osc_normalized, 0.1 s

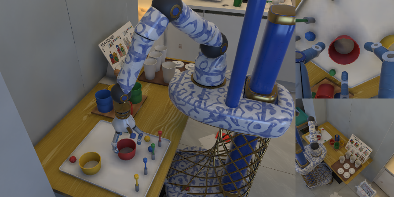R 319 362 812, 1 0 -100, 95 32 1, 97, tips 0 -57 147, 49 28 147, -49 28 147. Base. Camera -36 970 1558, 30 -74 -60, -93 -37 -1

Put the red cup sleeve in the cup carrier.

[0.001, -0.006, -0.039, 0.000, 0.000, 0.000, -0.42, 0.000, 0.000, 0.000, 0.000, 0.000, 0.000, 0.000, 0.000, 0.000, 0.000, 0.000, 0.000]
